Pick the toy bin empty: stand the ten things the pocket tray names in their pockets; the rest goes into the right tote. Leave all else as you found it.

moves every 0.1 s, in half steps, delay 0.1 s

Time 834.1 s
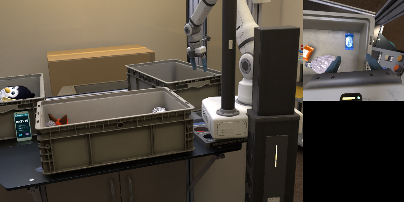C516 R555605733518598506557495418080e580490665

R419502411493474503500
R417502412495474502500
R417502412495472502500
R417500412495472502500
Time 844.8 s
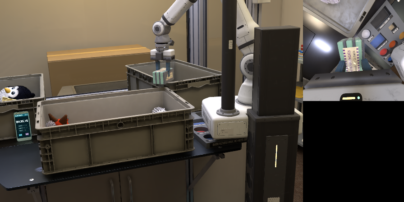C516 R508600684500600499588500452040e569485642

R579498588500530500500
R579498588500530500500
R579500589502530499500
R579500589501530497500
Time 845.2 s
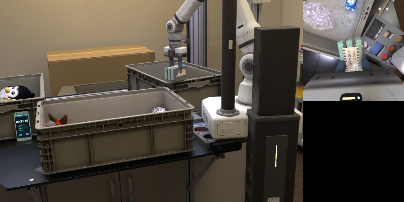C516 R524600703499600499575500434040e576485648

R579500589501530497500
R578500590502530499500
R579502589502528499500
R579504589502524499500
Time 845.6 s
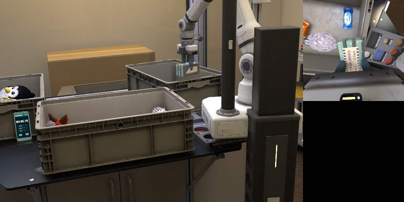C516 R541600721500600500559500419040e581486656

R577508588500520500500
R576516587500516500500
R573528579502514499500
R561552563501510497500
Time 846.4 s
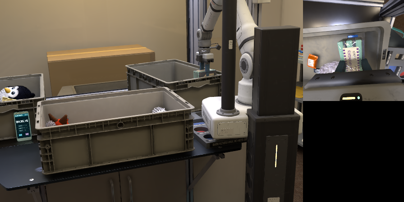C516 R565619747500600500544500410040e586497678

R503604492
R504592494
R504578494
R501560493
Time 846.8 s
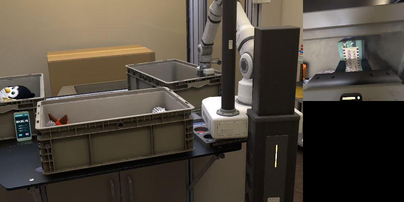C516 R566639745500600500544500410040e583506689

R502544495
R501524497
hold
hold
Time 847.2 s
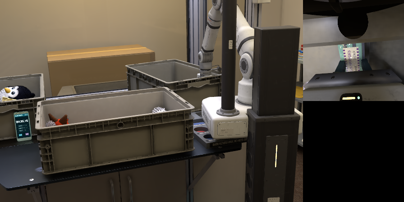C516 R566647745500600500544500410040e582511693

hold
R500500500500500500538
hold
hold
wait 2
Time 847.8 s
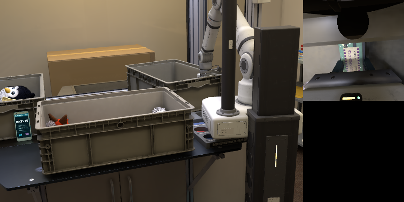C516 R566647745500600500544500410056e582511693

hold
hold
hold
R500496500
R500476500
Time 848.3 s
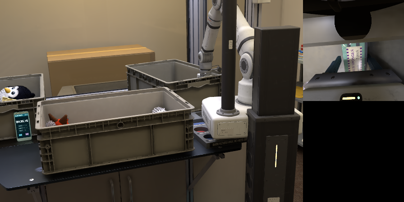C516 R566647745500600500544500410078e582511693

R500452500
R499434498
R498426496
R496416495
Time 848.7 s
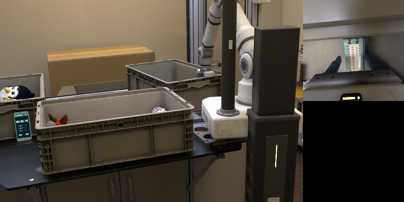C516 R566639745500600500544500410078e583507689

R492406493
R485398487498496501500
R481392482498494501500
R475390478500492500500
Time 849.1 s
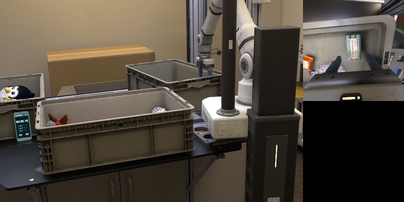C516 R564620743500600500545500411078e586497678

R470392472500490500524
R456404461498484501500
R445420450499476503500
R434446442500468504500
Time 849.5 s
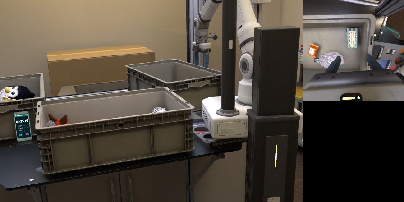C516 R558599737499600500551501414085e587488664

R429470435500464504500
R427488434500462504500
R427496434501462506500
R428498436501462506500
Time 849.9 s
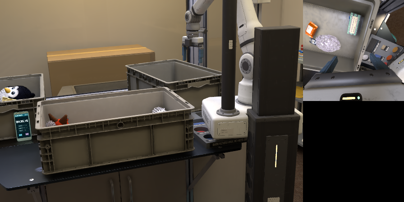C516 R544591724497600500571502429102e585484654

R429500435501462506500
R428500438501462506500
R428500436502462505500
R429500435502462505500
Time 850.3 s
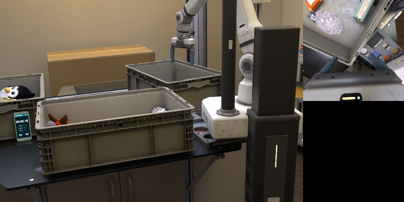C516 R529591711493600500587506451102e582483648

R429500435502464505500
R428500436502464505500
R428500436502462505500
R428498436502462505500
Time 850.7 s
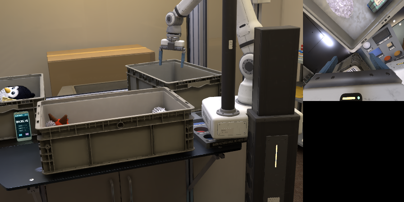C516 R515591698490599500596510475102e579483644

R428498436503462507500
R428500436505462506500
R429500435505464506500
R429500435504464505500
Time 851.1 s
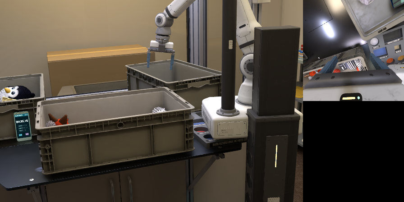C516 R500591684486599499599514503102e574483641

R428498438505462506500
R428498436505462506500
R428500436505464506500
R428498436505464506500
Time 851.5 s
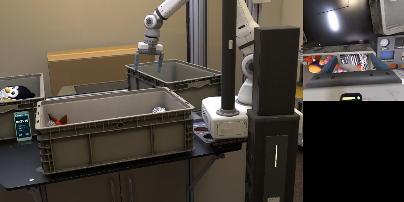C516 R485591671483598499594517529102e568485638

R428500436507462506500
R429500435507462506500
R428500436507464506500
R428498436507464506500
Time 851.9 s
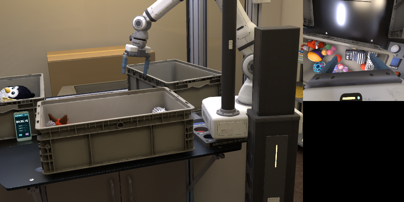C516 R471591658479598499583518553102e561487634

R428498436507464506500
R428498436508462507500
R428500436508462507500
R428500436510464507500
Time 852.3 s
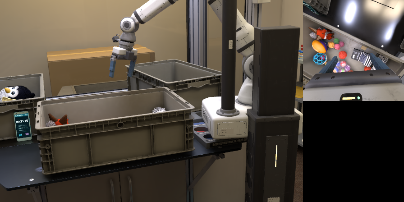C516 R456590645476597498565517574102e552491630

R428498436510464507500
R429498435510464507500
R429500435510464507500
R425508435510464507500
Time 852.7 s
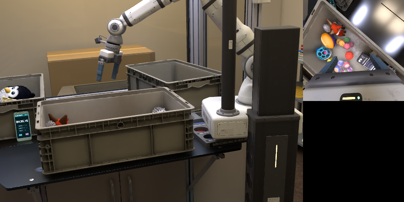C516 R441590631473596498543514589102e543497626

R423518431510464507500
R423530431509466505500
R424540433509470505500
R428552436509474505500
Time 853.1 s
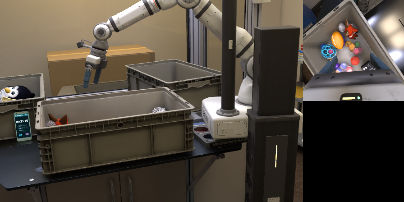C516 R426594617470595497519509598102e532507620

R434562440507478506500
R441570446506482504500
R443574451504484505500
R446578454504486505500
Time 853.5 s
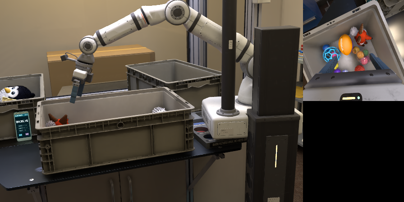C516 R412606605468595497503504600102e520522614

R453576458503490503500
R463562466503492503500
R472546475501494502500
R484524488501496502500
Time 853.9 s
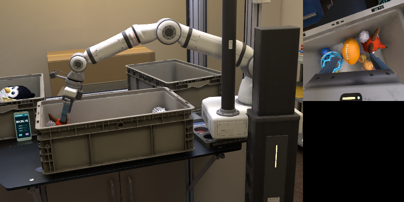C516 R403621596467594498494501600102e511539609

R494510496
hold
hold
hold
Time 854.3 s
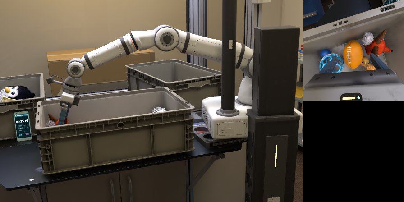C516 R401624594466594497492500600102e510544608

R500520500500502500500
R497542499
R495558498500502500500
R490556498
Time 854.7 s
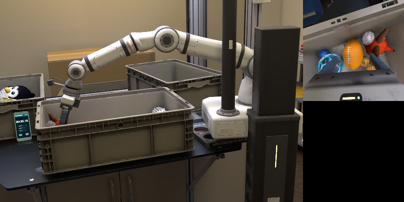C516 R401628594466594498493500600102e509546608

R488550499
R487544499
R487538499
R489532500
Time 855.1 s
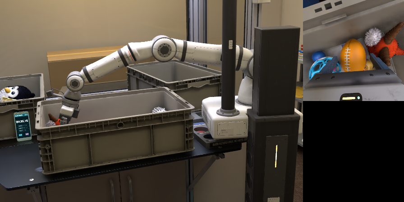C516 R398639594466594498494500600102e507556608

R493520499
hold
hold
R501498502500502500494
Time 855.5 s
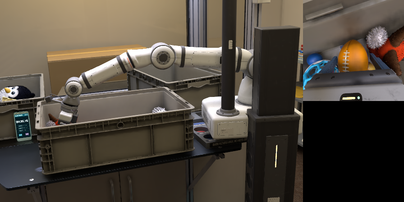C516 R397643594466594498494500600102e505562607

hold
R500500500500500500494
R500500500500500500494
R500500500500500500494
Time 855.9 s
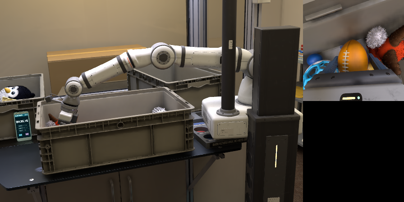C516 R397643594466594498494500600093e506562608

R500498500500500500494
R500498500500500500494
hold
R500500500500500500494
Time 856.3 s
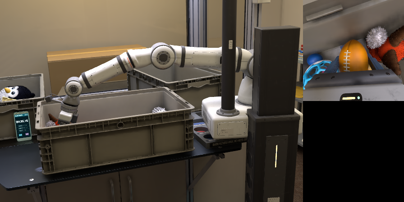C516 R397643594466594498494500600082e505562607

hold
R500500500500500500494
hold
R500500500500500500494
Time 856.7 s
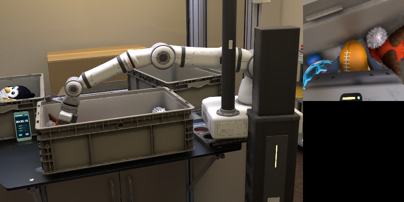C516 R397643594466594498494500600075e505562607

hold
R502500499500500500494
hold
hold
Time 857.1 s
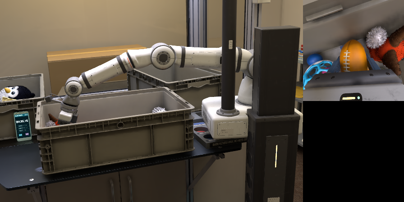C516 R397643594466594498494500600071e506562607

hold
R507478501500500500494
R513454505
R520432511
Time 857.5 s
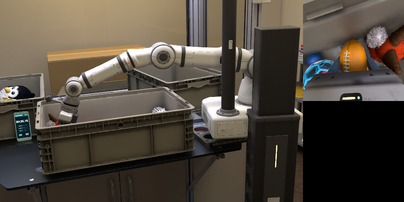C516 R397642594466594498494500600068e506560607

R525428517
R529420531500502500494
R536414545500504500500
R540410559502506499500
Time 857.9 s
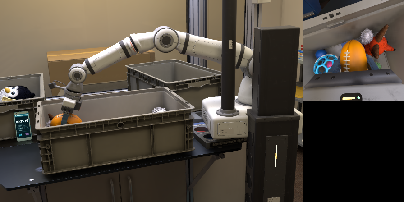C516 R402628597465594498495500600067e510543609

R543410566501506497500
R544416574501506497494
R547424580502508499500
R551436589504512498500
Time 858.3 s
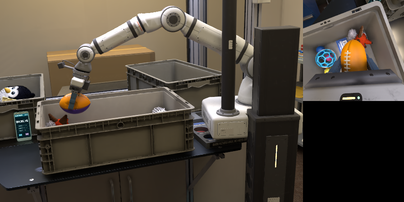C516 R410610610466594500499499600065e519524616

R555450594505514498500
R558466601506516499494
R560480605504518500500
R561490606504518500500
